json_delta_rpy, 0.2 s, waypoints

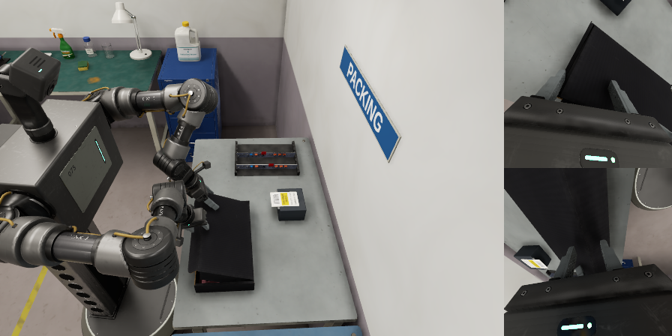R 444 -11 158, 20 29 -94, -96 -13 -25, 45. L 465 141 130, 54 7 -84, 40 -90 18, 80. Base. Camera 664 -607 1086, -4 70 -71, 100 8 2

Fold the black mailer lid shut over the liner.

{"right": {"position": {"x": -1.7, "y": 0.7, "z": 2.2}, "rotation": {"roll": -1.4, "pitch": 8.3, "yaw": -0.1}}, "left": {"position": {"x": 0.0, "y": -0.1, "z": -0.1}, "rotation": {"roll": 0.1, "pitch": 0.1, "yaw": -0.1}}}
